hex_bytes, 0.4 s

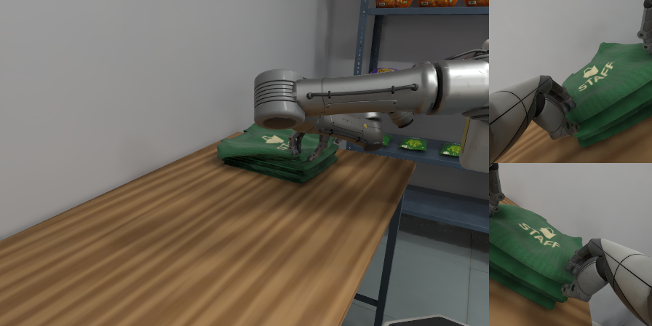R 308 385 1259, -28 94 19, -77 -34 53, 28, tips 15 29 135, 25 73 135, 7 73 135, -11 73 131. L 183 384 1079, -28 94 20, 77 34 -53, 30, tips 15 -28 134, 25 -74 135, 6 -74 135, -11 -74 132. Base. Camera 475, 0 36 93, 100 0 0

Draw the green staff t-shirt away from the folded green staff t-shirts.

8337E074C9267FE7FFA7B7F07C27FD8008448018008448008008418017F983275B6C68067FDA617F982C8008007D28008017D28017FF7DE801800802802
